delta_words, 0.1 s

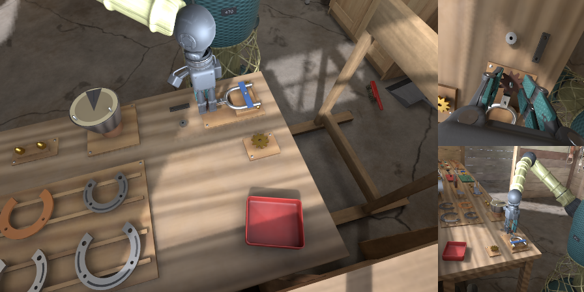R -63 541 435, 0 100 0, -25 0 97, 41. Base. Camera 1452, -4 88 47, 100 4 0

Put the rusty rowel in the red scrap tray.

R right 1 up 18 tipaway 0 close 10 B500500500
